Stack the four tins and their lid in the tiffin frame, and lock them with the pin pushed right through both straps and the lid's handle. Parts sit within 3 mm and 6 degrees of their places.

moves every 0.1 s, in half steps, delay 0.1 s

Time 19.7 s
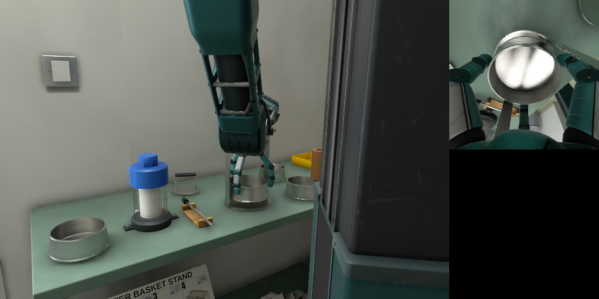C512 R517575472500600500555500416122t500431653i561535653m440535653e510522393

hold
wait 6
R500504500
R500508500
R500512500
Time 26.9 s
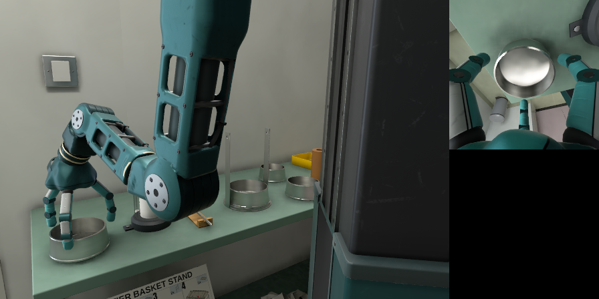C512 R420577403500600500595500469128t500427653i562536653m437536653e485536356

R500514500i496498500m504498500
Ri503502499m498501499
hold
Rt500502500i498499500m501499500
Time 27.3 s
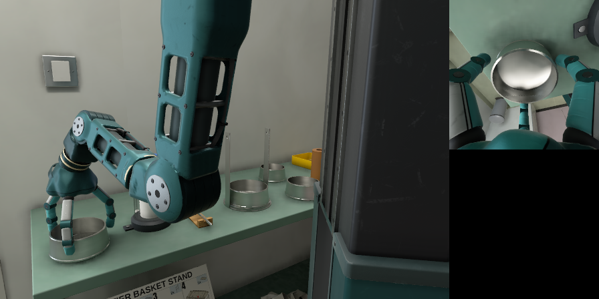C512 R420579403500600501595500469124t500429653i560535652m440535653e485536355

Rt500506499i496497500m504498500
hold
Rt500504500i496498500m504498500
Rt500502500i499500500m504498500
Rm499500500
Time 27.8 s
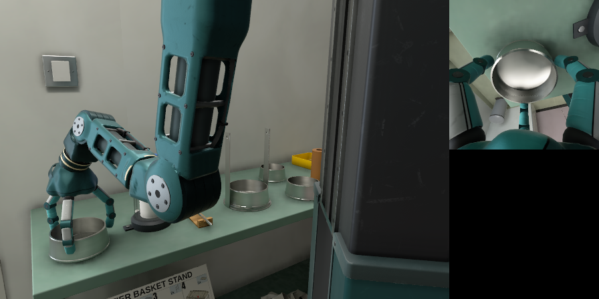C512 R420579403500600501595500469115t500434653i557533652m443533653e485536355

Rt500498500i499499500m501499500
Rt500502501i493496501m506497501
Rt500506501i489493501m511494501
Rt500509501i486492501m514492501
Rt500508500
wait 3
R500484500
R499466501
R497438503
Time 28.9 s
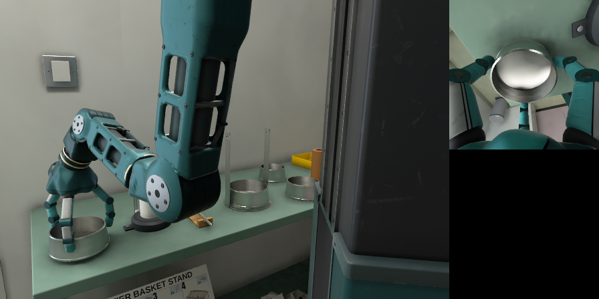C512 R420577403500600501595500469112t500436653i555532653m444532653e485536355

R497418505
R495400512500502500500
R492392521
R491390529499506499500
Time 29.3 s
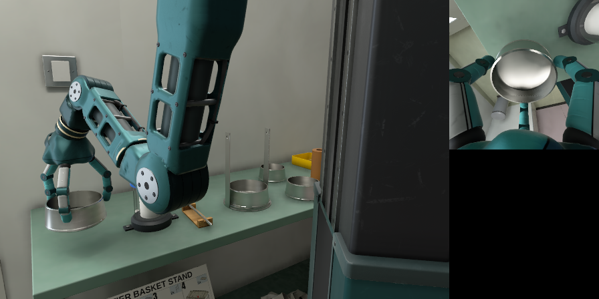C512 R419557406500600501595501469112t500436653i555532653m444532653e478534362

R492394539499508499500
R497400551499510499500
R504406561500512500500
R516416575500518500500
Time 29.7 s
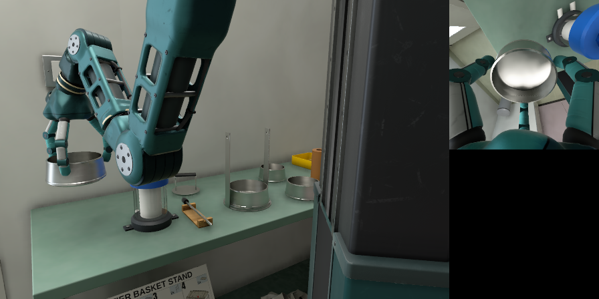C512 R418539414500600500593500463112t500436653i555532653m444532653e469529372

R528428582500520500500
R545444586500522500500
R556458587500524500500
R568470584500526500500
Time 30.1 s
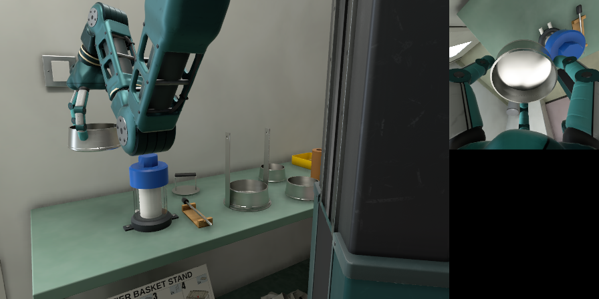C512 R425525430500600500587500450112t500436653i555532653m444532653e465520387

R573478582501526499500
R581486578501524499500
R584488575501522499500
R588490569500522500500
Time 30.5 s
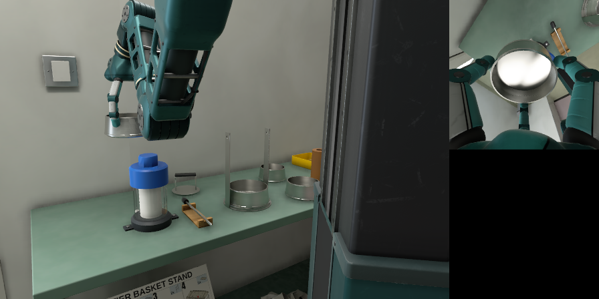C512 R441521447500600500576500436112t500436653i555532653m444532653e471515397

R591490566500522500500
R596490562501520499500
R597488558501520499500
R599486551503518500500
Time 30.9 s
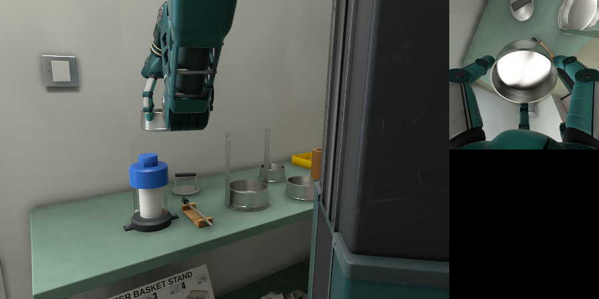C512 R460519460500600500566500425112t500436653i555532653m444532653e481512404

R600482545503516500500
R604478538501512499500
R606474531500510500500
R608472524500508500500
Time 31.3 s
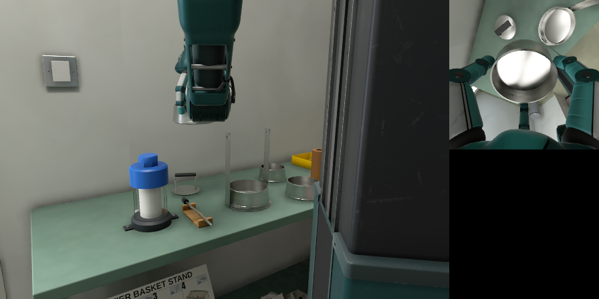C512 R481516469500600501558500418112t500436653i555532653m444532653e492508410

R607474517501508499500
R608482510
R606494504
R591516499
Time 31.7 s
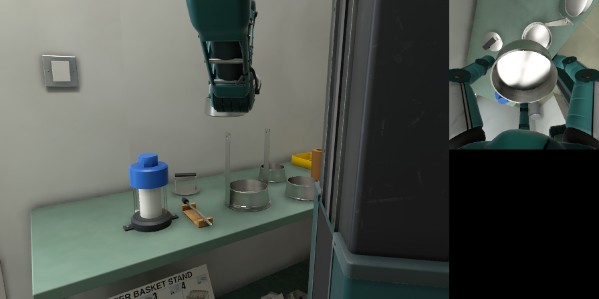C512 R503511472500600501554501416112t500436653i555532653m444532653e505504413

R570542497
R545572497
R527594497
R511608498
